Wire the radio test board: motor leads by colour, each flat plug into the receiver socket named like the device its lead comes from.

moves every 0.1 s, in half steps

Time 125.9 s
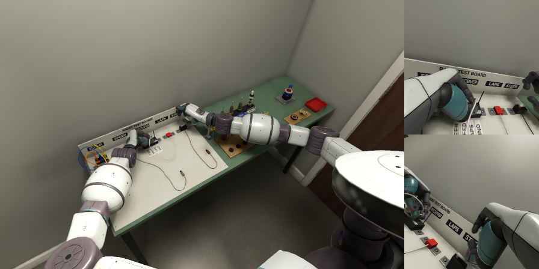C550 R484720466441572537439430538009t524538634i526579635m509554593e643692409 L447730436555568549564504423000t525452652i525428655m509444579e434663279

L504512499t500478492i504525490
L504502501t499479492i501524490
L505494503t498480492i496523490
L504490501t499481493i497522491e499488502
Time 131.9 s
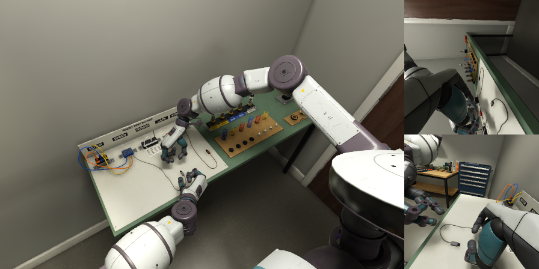C550 R482727402519592464412500453009t524538634i526579635m509554593e580613412 L496717374452550572420508441009t521463653i523422655m509445593e429656236

R501522496e504526505 L508534492
R501518498e508524508 L505526495498500501500
Re508512506 L502510499
L500502500
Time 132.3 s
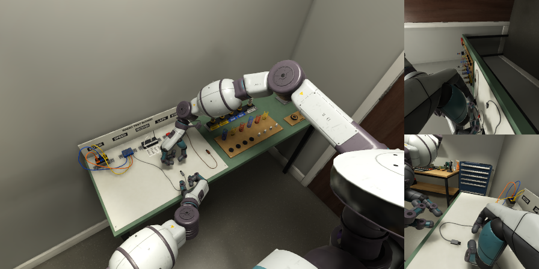C550 R482731401519591464412500453009t524538634i526579635m509554593e581618413 L497722373452549572419506442009t521463653i523421655m509445593e429659237

hold
R500500500
hold
R501504498 L499502502
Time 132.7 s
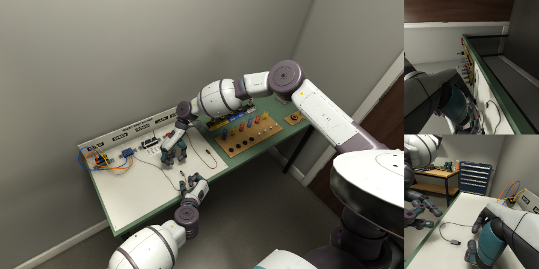C550 R481730401519591464412500453009t524538634i526579635m509554593e581618413 L497722372452550572419506442009t521463653i523421655m509445593e429659237

R512514482498502499500e520516511 L498512515500502500500
R522526467495502497500e537536521 L498522530
R524538467493504498500e537548521 L496526538500504500500
R518538474493504498500e525546514 L495524536500504500500
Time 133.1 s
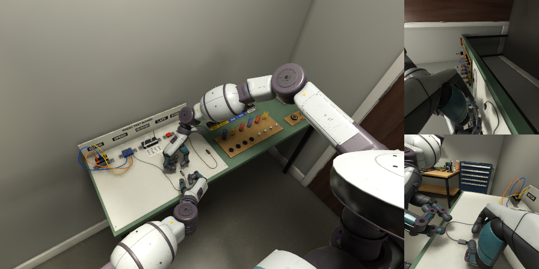C550 R485735395520590461411500455009t524538634i526579635m509554593e587624416 L496726378453550573418506443009t521463653i523421655m509445593e429661241

R510532483e517538508 L496520530
R506526490e512532505 L498518521500502500500
R501514496e505518503 L497510511
L499504504
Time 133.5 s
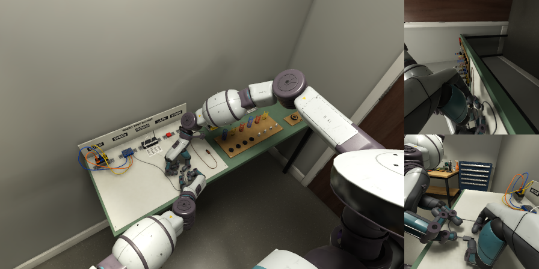C550 R486740393520589460410500456008t525538633i526579635m509554593e589630417 L496729383454549574417506445009t521463653i523422655m509445593e430663245

hold
hold
R501504498t499501500i500498500
Rt500504500i501495500
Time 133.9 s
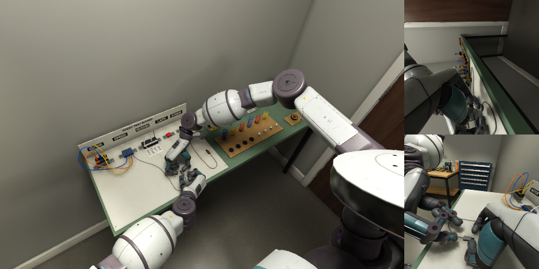C550 R487740393520589460410500456007t524538633i526578635m509554593e589630418 L496730383454550574417506445009t521463653i523422655m509445593e430663246

R501504496t500504500
Ri501495500
Rt499502501i500495500
Rt499502501i500495500
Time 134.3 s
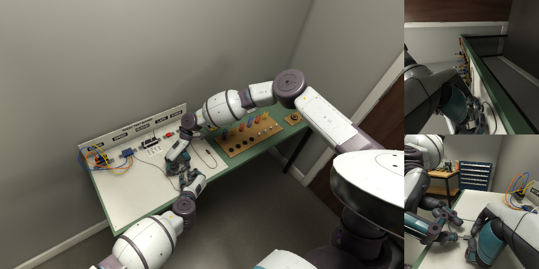C550 R487740393520589460410500456000t525542633i527571635m509554593e589630418 L496730383454550574417506445009t521463653i523422655m509445593e430663246

Rt499503500i500495500
Rt499504500i500495500
Rt499499500i500499500
Rt500501499i501498498m500500499
R502502499t500503498i501497497m500500496
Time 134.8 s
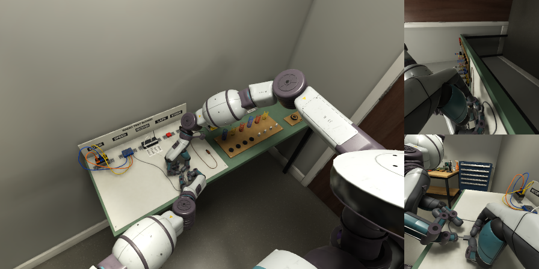C550 R486740393520589460410500456000t525543633i527569636m509554592e589630418 L496730383454550574417506445009t521463653i523422655m509445593e430663246

R502492499t500503499i501497498 L500500500
R500482500t500504499i500497499m500500496
R500478500t500503499m500500496
R500482500i500498500m500500496
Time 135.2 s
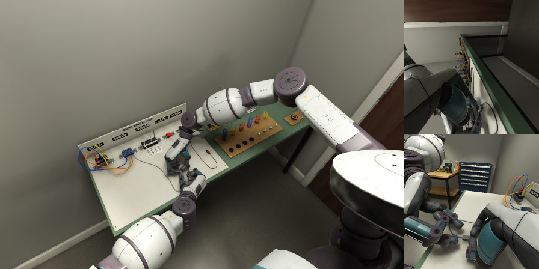C550 R487737393520589460410500455000t524544633i527568635m509554587e590628418 L496729383454550574417506445009t521463653i523422655m509445593e430663245

R500490500
Ri500498499m500500498
Rt500502500
hold
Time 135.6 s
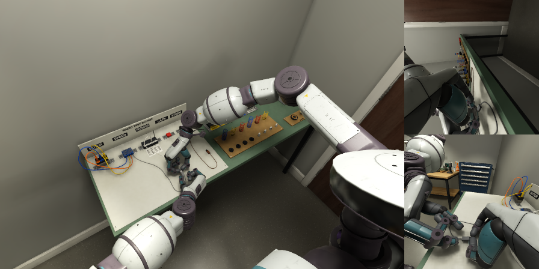C550 R487736393520589460410500455000t524544633i528567635m509554584e590627418 L496730383454550574417506445009t521463653i523422655m509445593e430663245

hold
hold
L498502501
L493514506500498500500
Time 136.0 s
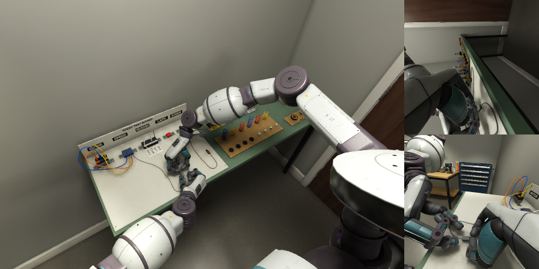C550 R487736393520589459410500455000t524544633i528567635m509554584e590627418 L496730383454550574417506445009t521463653i523422655m509445593e430663245

R500498500 L491526511500494500500
L489526513
L489518511500496500500
L496510507
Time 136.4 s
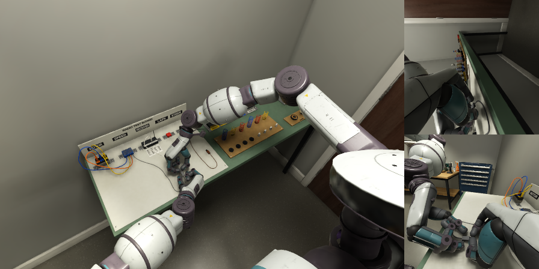C550 R487736393520589460410500455000t524544633i528567635m509554584e590627418 L493734385452550572419506442009t521463653i523421655m509445593e431667247

hold
L500500500
hold
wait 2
L498502501t500497500i500503500
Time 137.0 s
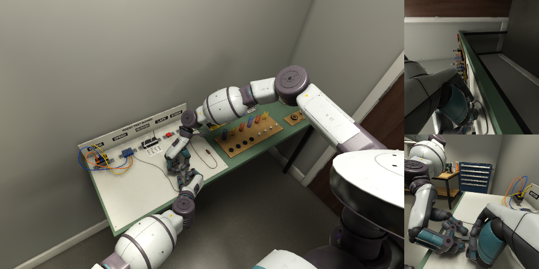C550 R487736393520589459410500455000t524544633i528567635m509554584e590627418 L493735386452550572419506442009t521463653i523422655m509445593e431667248

Lt500495500i501505500
hold
L499500498t500496500i501505500
Lt500496500i500505500
